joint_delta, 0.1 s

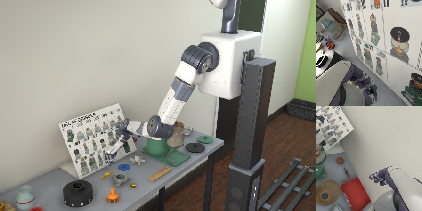R joints 5 53 2 126 62 -79 0, 451 -300 395, 0 0 -100, 87 50 0, 96, tips 15 -12 123, 21 106 124, 4 106 125, -13 107 122, -28 104 102. L joints 17 14 -30 62 -17 -76 101, 519 297 38, 0 0 -100, -34 -94 0, 0, tips 15 -39 124, 24 -56 126, 6 -50 124, -9 -40 60, -21 -39 54. Torso joints 921. Base. Camera -642 1353 961, 58 -73 -36, -77 -63 3

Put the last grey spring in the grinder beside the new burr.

R500500501500501499500500t500500500i500500500r500500500 L464548463667528447419500t501493498i498508497m500500500r500500499l500499498 B500500500
